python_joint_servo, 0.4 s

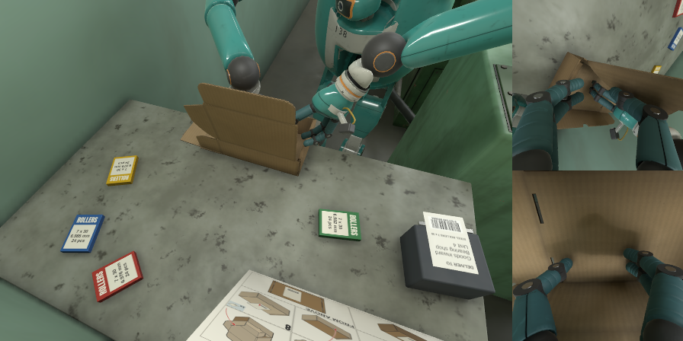R joints 84 37 -75 73 -98 79 128, 546 -105 818, 1 1 -100, -27 96 1, 76, tips 0 -46 145, 12 45 146, -12 50 146. L joints 108 55 -102 104 -94 33 32, 534 39 931, 33 -45 -83, 63 -55 55, 37, tips 0 26 145, 12 -28 147, -12 -28 147. Torso joints 465. Base. Camera 920 217 1378, -45 -37 -81, -58 81 -5
right.servo_j([1.475, 0.649, -1.307, 1.274, -1.718, 1.385, 2.231])
right.gripper.move(0.076)
right.move_thumb(0.000, -0.046, 0.145)
right.move_index(0.012, 0.045, 0.146)
right.move_middle(-0.012, 0.050, 0.146)
left.servo_j([1.880, 0.968, -1.783, 1.815, -1.644, 0.570, 0.567])
left.gripper.move(0.037)
left.move_thumb(0.000, 0.026, 0.145)
left.move_index(0.012, -0.028, 0.147)
left.move_middle(-0.012, -0.028, 0.147)
torso.move(0.465)
base.move(0.000, 0.000, 0.000)

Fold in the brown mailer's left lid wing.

right.servo_j([1.465, 0.637, -1.322, 1.256, -1.732, 1.376, 2.228])
right.gripper.move(0.079)
right.move_thumb(0.000, -0.048, 0.145)
right.move_index(0.012, 0.048, 0.147)
right.move_middle(-0.012, 0.048, 0.147)
left.servo_j([1.883, 0.905, -1.780, 1.740, -1.688, 0.580, 0.590])
left.gripper.move(0.044)
left.move_thumb(0.000, 0.033, 0.146)
torso.move(0.464)
